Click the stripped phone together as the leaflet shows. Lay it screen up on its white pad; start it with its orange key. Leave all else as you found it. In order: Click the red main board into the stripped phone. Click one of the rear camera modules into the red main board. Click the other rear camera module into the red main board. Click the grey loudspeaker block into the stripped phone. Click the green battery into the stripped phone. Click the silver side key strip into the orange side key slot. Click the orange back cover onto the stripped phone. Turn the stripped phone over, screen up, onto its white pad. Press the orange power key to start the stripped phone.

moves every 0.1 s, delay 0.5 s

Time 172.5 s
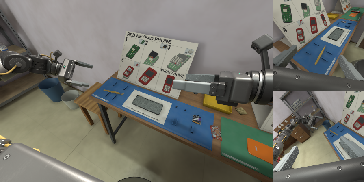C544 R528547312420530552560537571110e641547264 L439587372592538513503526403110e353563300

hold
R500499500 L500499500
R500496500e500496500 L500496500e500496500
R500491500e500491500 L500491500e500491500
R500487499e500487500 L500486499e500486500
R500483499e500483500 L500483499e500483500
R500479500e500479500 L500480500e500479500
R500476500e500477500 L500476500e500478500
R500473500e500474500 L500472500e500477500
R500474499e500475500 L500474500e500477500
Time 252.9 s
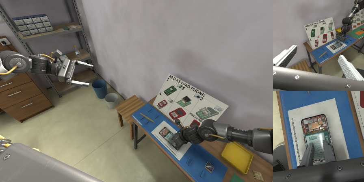C544 R557687333472591532576500565024e618588281 L439587372592538513503526403110e353563300

R519496451497510498500
R520498448497510498500
R520498449497510498500
R520498450496510498500
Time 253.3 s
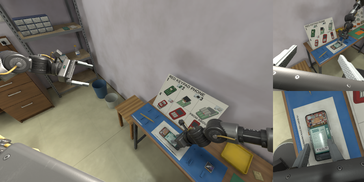C544 R560680325475591532580500560046e624582279 L439587372592538513503526403110e353563300

R521499450496511499500e519498470
R523499449496511499500
R524499450497511498500
R524500450497511498500
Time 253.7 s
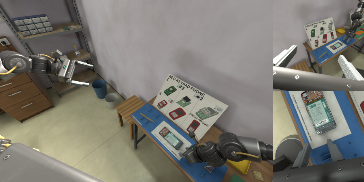C544 R568678304482593532587500549046e633582268 L439587372592538513503526403110e353563300

R525500451496510499500
R527500451496510499500
R528501452496511499500
R529501453496511500500
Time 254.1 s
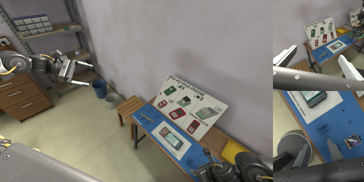C544 R577677282489595529594500534046e641581254 L439587372592538513503526403110e353563300

R531501454496511500500
R532501455497511500500
R533502456497511500500
R535502457496511500500
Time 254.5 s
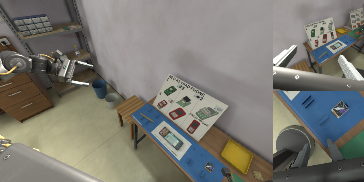C544 R587677261495597525598500519046e649580233 L439587372592538513503526403110e353563300

R536503458496511500500
R536504459496511500500
R538504460496512500500
R539504462496511500500
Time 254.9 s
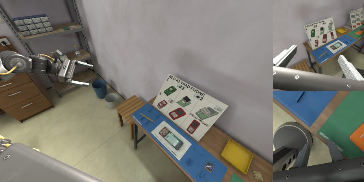C544 R600678242499598520600500502046e652574208 L439587372592538513503526403110e353563300

R540504462496511501500
R540505463497511501500
R541505464497511501500
R542505464496511501500
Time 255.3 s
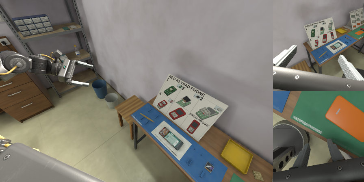C544 R616679224502599515599500486046e651563190 L439587372592538513503526403110e353563300

R542505466496511501500
R542505467496511501500
R542505467496511501500
R537505471497509501500
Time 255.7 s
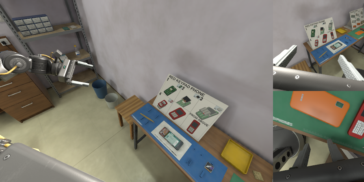C544 R632681208502600509595501470046e648555180 L439587372592538513503526403110e353563300

R531505476498507501500
R523503482498505501500
R515502489499504500500
R507501495
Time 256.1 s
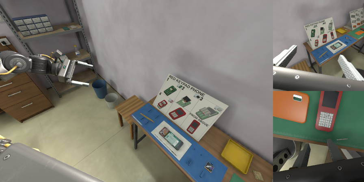C544 R652684191501600503588500453046e647552178 L439587372592538513503526403110e353563300

hold
hold
hold
R500504500
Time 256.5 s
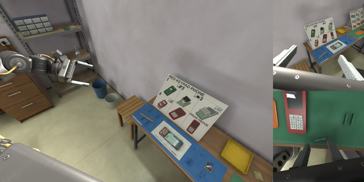C544 R662685183499600500584501446046e648554179 L439587372592538513503526403110e353563300

R500508501
R499513501499499500500
R499515501
R500513501
R500508501
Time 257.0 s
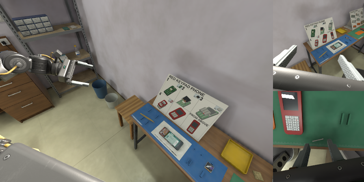C544 R663685183500600500583500445046e648554180 L439587372592538513503526403110e353563300

R499505499
hold
R500502500
hold
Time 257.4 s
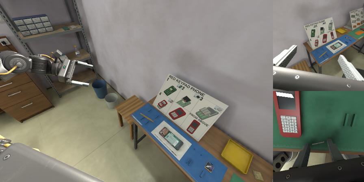C544 R663691183500600500584500446046e649559183 L439587372592538513503526403110e353563300

hold
R500502500500500500486
hold
hold
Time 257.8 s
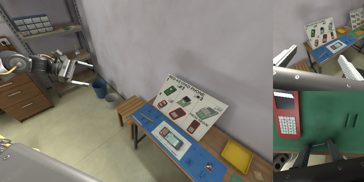C544 R663692183500600500584500446046e650561185 L439587372592538513503526403110e353563300

hold
hold
hold
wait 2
R501498500
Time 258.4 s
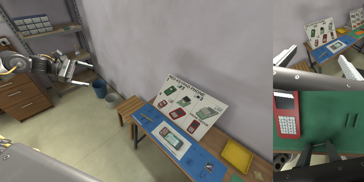C544 R663692183500600500584500446034e650561185 L439588372592538513503526403110e353563300

R501494500
R499488501
R496483504
R491481510
R485482518500501500500
R477487527
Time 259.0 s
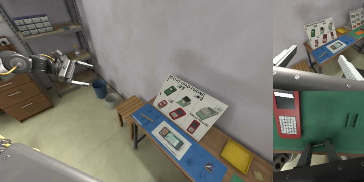C544 R663692183500600500584500446034e650561184 L439587372592538513503526403110e353563300

R471491535500502500500
R468494539500503500500
R465496542
R464496543500502501500
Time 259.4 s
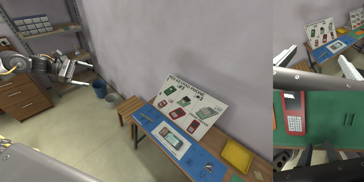C544 R661686185500600500584500445034e648554180 L439587372592538513503526403110e353563300

R465496542500503501500
R464497542
R464498542500502500500
R465498542500502500500
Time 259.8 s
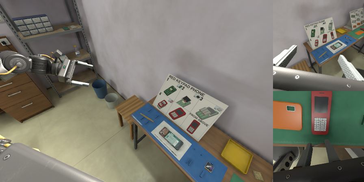C544 R650681199501600500582499443034e648552179 L439587372592538513503526403110e353563300

R464498543500503500500
R465498542500503500500
R464498543500502500500
R464499543500502500500e499526554
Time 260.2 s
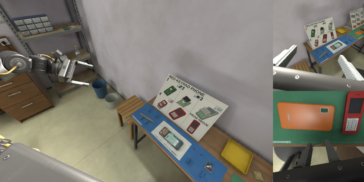C544 R635680217500600500580500440034e650557185 L439587372592538513503526403110e353563300

R464500543500502500500
R465500542499503500500
R465500542
R464501542500502500500
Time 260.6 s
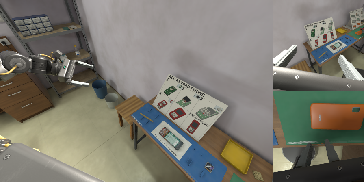C544 R620679235500600500578500437034e652568200 L439587372592538513503526403110e353563300

R464502542500503500500
R465502542500503500500e475513558
R464502542500502500500
R464503542500502500500e469504555
